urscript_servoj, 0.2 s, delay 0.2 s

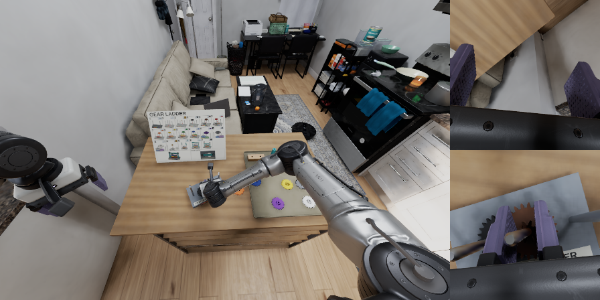R joints 62 40 -99 105 15 -78 -74, 544 -218 70, 66 -25 -71, -36 -93 0, 21. L joints 96 29 -86 85 95 -97 56, 585 137 376, 0 0 -100, 0 100 0, 94. Torso joints 465. Base. Head -40 50. Camera 219 -49 750, 49 -41 -77, -64 -77 0
servoj([1.0874, 0.7005, -1.7359, 1.8292, 0.2608, -1.3602, -1.2972]) # right
rq_move(197) # right
servoj([1.6833, 0.5042, -1.5032, 1.4788, 1.6585, -1.7012, 0.9842]) # left
rq_move(0) # left
set_torso([0.465])
set_base([0.000, 0.000, 0.0000])
set_head([-0.6971, 0.8725])

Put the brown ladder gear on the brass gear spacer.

servoj([1.0721, 0.6917, -1.7407, 1.8053, 0.2453, -1.3434, -1.2886]) # right
rq_move(254) # right
set_head([-0.6957, 0.8724])
